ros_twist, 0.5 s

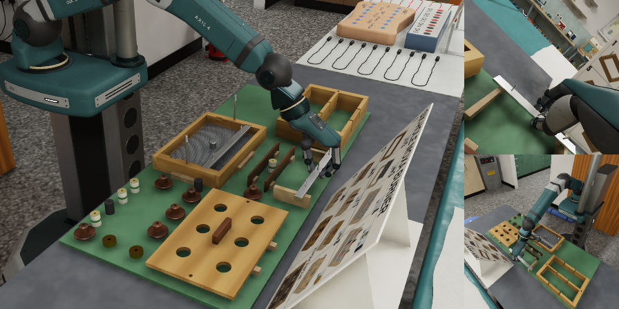R 38 743 50, 0 0 -100, -1 100 0, 11, tips 15 34 124, 24 60 125, 7 60 125. Base. Camera 960 985 664, -76 -37 -53, -46 89 3

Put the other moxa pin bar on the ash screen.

twist: {linear: {x: 0.001, y: -0.103, z: 0.148}, angular: {x: 0.00, y: 0.00, z: 0.00}}
gripper: {position: 0.000}
thumb: {thumb_x: 0.000, thumb_y: 0.000, thumb_z: 0.000}
index: {index_x: 0.000, index_y: 0.000, index_z: 0.000}
middle: {middle_x: 0.000, middle_y: 0.000, middle_z: 0.000}
cmd_vel: {linear: {x: 0.000, y: 0.000}, angular: {z: 0.000}}
